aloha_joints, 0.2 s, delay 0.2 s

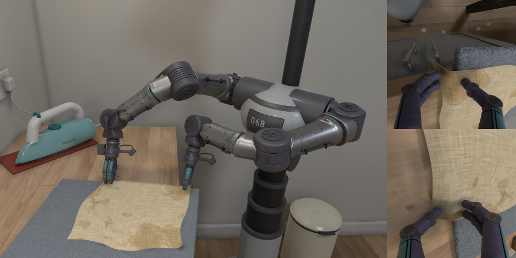R joints 112 -1 -41 77 -102 56 75, 434 -294 861, 32 23 -92, 74 55 39, 26, tips 0 -19 96, 8 18 97, -8 18 97. L joints 82 -17 87 78 62 94 130, 303 -121 860, 35 6 -94, 76 56 32, 25, tips 0 18 96, 8 -18 97, -8 -19 97. Torso joints 285. Camera 870 362 1386, -70 -57 -42, -65 76 5
[1.423, -0.292, 1.520, 1.370, 1.086, 1.634, 2.276, 0.31, 0.000, 0.018, 0.096, 0.008, -0.018, 0.097, -0.008, -0.019, 0.097, 1.953, -0.016, -0.715, 1.346, -1.782, 0.981, 1.306, 0.31, 0.000, -0.019, 0.096, 0.008, 0.018, 0.097, -0.008, 0.018, 0.097, 0.285]

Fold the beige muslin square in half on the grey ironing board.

[1.419, -0.280, 1.515, 1.361, 1.082, 1.621, 2.259, 0.35, 0.000, 0.022, 0.097, 0.008, -0.019, 0.097, -0.008, -0.019, 0.097, 1.935, -0.018, -0.712, 1.320, -1.782, 0.978, 1.325, 0.33, 0.000, -0.020, 0.096, 0.008, 0.019, 0.097, -0.008, 0.019, 0.097, 0.285]
